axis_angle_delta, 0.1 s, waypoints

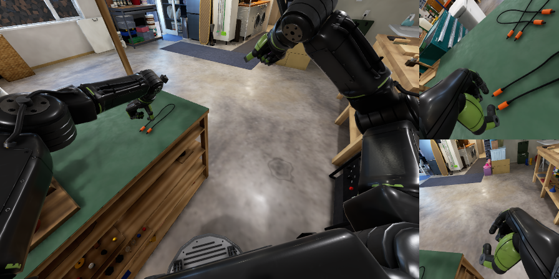R 567 -253 326, 57 40 -71, 58 -82 0, 11, tips 18 29 107, 18 65 108, 6 43 74, -10 41 66, -22 39 59. L 649 167 71, -6 2 -100, -52 -85 1, 13, tips 18 -27 106, 17 -67 108, 6 -43 74, -10 -40 66, -21 -39 60. Base. Camera 101 -18 490, 65 -14 -74, -21 -98 0

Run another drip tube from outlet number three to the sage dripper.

right position: 0.0 0.0 0.0; rotation: -0.13 -0.62 0.77 0.8; gripper: 1.1; thumb: 0.0 -0.1 -0.1; index: 0.0 0.0 0.0; middle: 0.0 0.0 0.0; little: 0.0 0.0 0.0
left position: 0.4 -0.2 -4.2; rotation: 0.60 0.80 0.00 1.6; thumb: 0.0 0.0 0.0; index: 0.0 0.0 -0.1; middle: 0.0 0.0 0.1; ring: 0.0 0.0 -0.1; little: 0.0 0.0 0.0
base: 0.0 0.0 0.0
